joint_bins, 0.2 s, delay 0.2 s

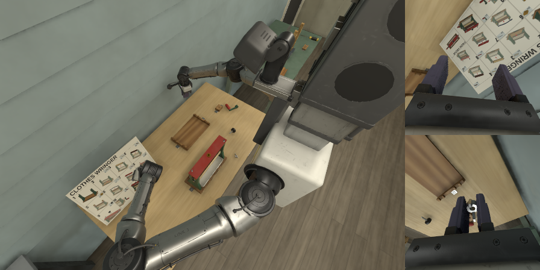R joints 74 29 -99 47 -89 69 -39, 663 -324 217, -1 0 -100, 84 -54 0, 16. L joints 90 60 -115 121 50 -63 12, 484 300 314, 42 6 -91, 80 45 40, 74. Torso joints 630. Base. Camera 120 449 1203, 24 -48 -85, -86 -51 4

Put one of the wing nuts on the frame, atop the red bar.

128 128 127 127 129 128 127 0 129 128 127 128 128 128 128 200 135 128 128 128
